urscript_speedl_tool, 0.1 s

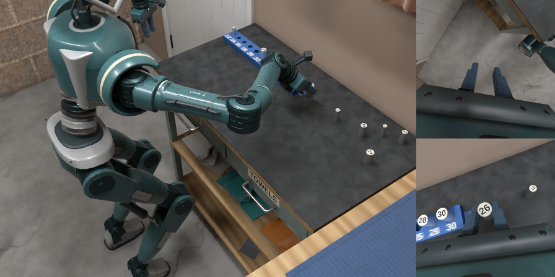R 278 1004 1222, 64 71 30, 43 0 -90, 25. L -295 1019 1635, 8 100 5, -45 8 -89, 30. Base. Camera 1884, -4 71 71, 100 6 0

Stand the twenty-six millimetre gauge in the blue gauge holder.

speedl(in_tool([-0.019, -0.135, -0.039, 0.12, 0.00, -0.13]), a=5) # right
rq_move(255) # right
speedl(in_tool([0.000, 0.000, 0.000, 0.00, 0.00, 0.00]), a=5) # left
rq_move(185) # left
set_base([0.000, 0.000, 0.00])
